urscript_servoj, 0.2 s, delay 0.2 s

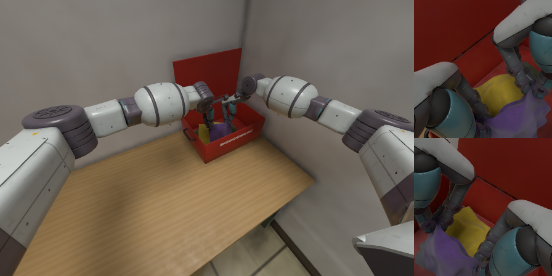R joints 74 48 -70 78 81 -59 4, 782 -280 980, -21 7 -97, 89 42 -16, 2, tips 22 43 154, 29 63 155, 5 67 153. L joints 86 11 -92 76 56 -65 77, 761 -175 979, -17 -17 -97, -99 0 17, 0, tips 20 -45 153, 31 -63 155, 6 -67 152. Torso joints 563. Base. Head -12 45. Camera 115 -17 1545, 69 -15 -71, -21 -98 0
servoj([1.2846, 0.8303, -1.2289, 1.3647, 1.4121, -1.0383, 0.0749]) # right
rq_move(251) # right
set_thumb([0.022, 0.043, 0.154]) # right
set_index([0.029, 0.063, 0.155]) # right
set_middle([0.005, 0.067, 0.153]) # right
servoj([1.5045, 0.1936, -1.6128, 1.3324, 0.9751, -1.1402, 1.3358]) # left
rq_move(255) # left
set_thumb([0.020, -0.045, 0.153]) # left
set_index([0.031, -0.063, 0.155]) # left
set_middle([0.006, -0.067, 0.152]) # left
set_torso([0.563])
set_base([0.000, 0.000, 0.0000])
set_head([-0.2114, 0.7861])

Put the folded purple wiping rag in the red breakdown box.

servoj([1.2802, 0.7812, -1.2335, 1.2833, 1.4161, -1.0456, 0.0411]) # right
rq_move(255) # right
set_thumb([0.025, 0.075, 0.142]) # right
set_index([0.028, 0.041, 0.145]) # right
set_middle([0.007, 0.060, 0.149]) # right
servoj([1.4783, 0.1797, -1.6056, 1.2635, 0.9925, -1.1055, 1.2853]) # left
set_thumb([0.024, -0.074, 0.142]) # left
set_index([0.028, -0.041, 0.145]) # left
set_middle([0.007, -0.063, 0.150]) # left
set_base([0.000, 0.000, -0.0001])
